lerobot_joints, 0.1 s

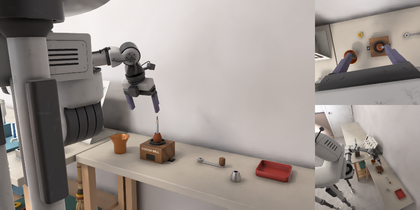R joints -96 99 73 126 -88 -83 129, 638 223 195, 38 13 -91, 31 -95 -1, 97. Torso joints 593. Base. Camera -24 -544 425, 67 71 -21, 72 -69 -1
{"j1.pos": -96.2, "j2.pos": 98.5, "j3.pos": 73.0, "j4.pos": 126.3, "j5.pos": -88.3, "j6.pos": -83.3, "j7.pos": 129.5, "grip.pos": 89, "t1.pos": 592.8, "forward.pos": 0.0, "left.pos": 0.0, "turn_left.pos": 0.0}

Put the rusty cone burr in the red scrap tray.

{"j1.pos": -93.3, "j2.pos": 97.7, "j3.pos": 73.7, "j4.pos": 130.5, "j5.pos": -83.3, "j6.pos": -80.2, "j7.pos": 125.4, "grip.pos": 89, "t1.pos": 593.2, "forward.pos": -0.1, "left.pos": 0.1, "turn_left.pos": 0.0}
